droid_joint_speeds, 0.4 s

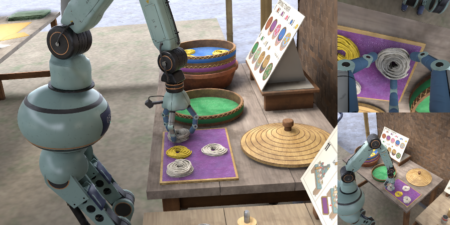R joints 25 32 125 10 17 -106, 337 -166 31, 0 0 -100, 31 95 0, 76, tips 0 -46 147, 40 23 147, -40 23 147. Torso joints 288. Base. Camera 387 -1579 690, -5 92 -38, 100 2 -8

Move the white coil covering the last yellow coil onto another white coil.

[0.00, 0.00, 0.00, 0.00, 0.00, 0.00, 0.42, 0.000, -0.010, 0.000, 0.008, 0.005, 0.001, -0.006, 0.003, 0.000, 0.000, 0.000, 0.000, 0.000]
